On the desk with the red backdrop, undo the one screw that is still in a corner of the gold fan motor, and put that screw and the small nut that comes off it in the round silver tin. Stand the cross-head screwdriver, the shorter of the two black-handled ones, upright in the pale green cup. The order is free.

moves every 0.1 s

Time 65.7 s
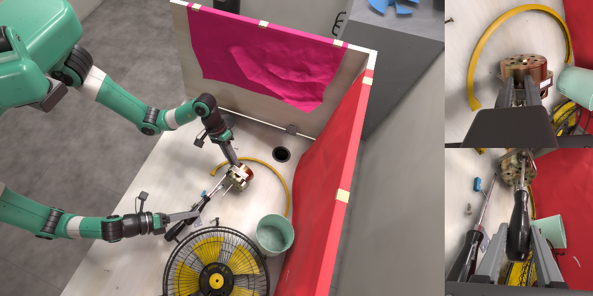C559 R475722320590534528542415468032e361716310 L508723364540581458564442449016e432702397

hold
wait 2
R500499500501500502500
R500500501504500505500
R500500502508501511500
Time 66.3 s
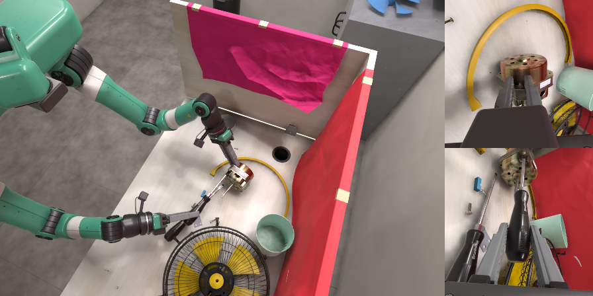C559 R475722320589536528544417467032e362716309 L508723364540581458564442449016e432702397

R500500504512502516500
R500500505515502520500
R499500506516502521500
R499500504514502518500
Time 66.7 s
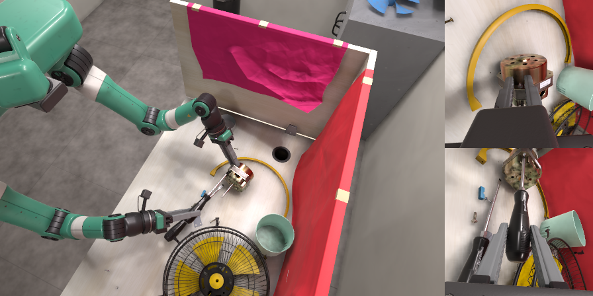C559 R475722321582547533557431456032e368714308 L508723364540581458564442449016e432702397

R499500503511501514500
hold
hold
hold
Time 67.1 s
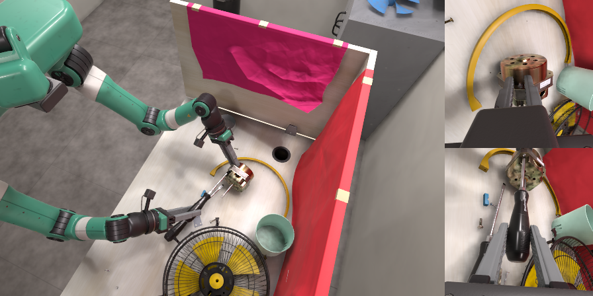C559 R474723322577553536564442449032e372713307 L508723364540581458564442449016e432702397

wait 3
R501500500
R502500500
R503500501 L500503497
R504499501
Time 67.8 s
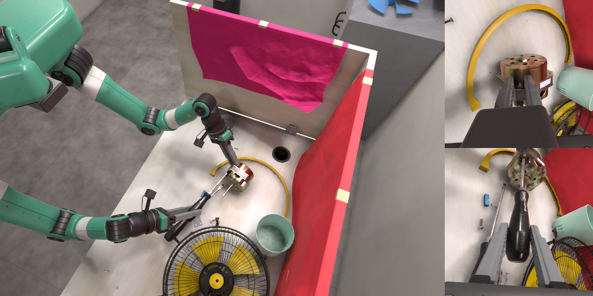C559 R475723322576553537564443449032e373713307 L508723363540581458564442449016e432702397

R504499502 L499503496
R504499504
R505500505 L498503495
R505500506
